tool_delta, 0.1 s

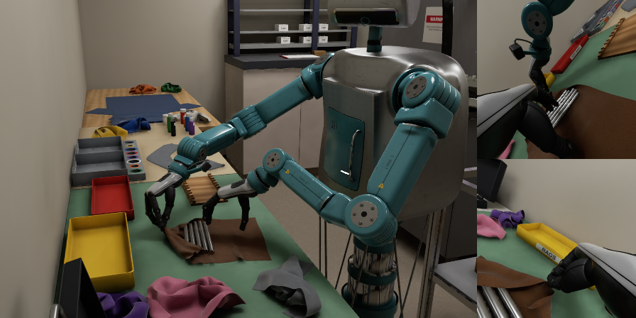R -207 544 1137, 4 93 -36, -88 -14 -46, 0, tips 14 43 125, 21 50 125, 5 47 126. L -35 543 1141, -19 98 2, 98 19 -11, 76, tips 15 -1 125, 21 -93 126, 4 -92 125. Base. Camera 589, 0 31 95, 100 0 0

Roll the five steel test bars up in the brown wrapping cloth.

R500500500t503514495i499490496m500495497 L477494501509503508491t500493500i500500500m500504501
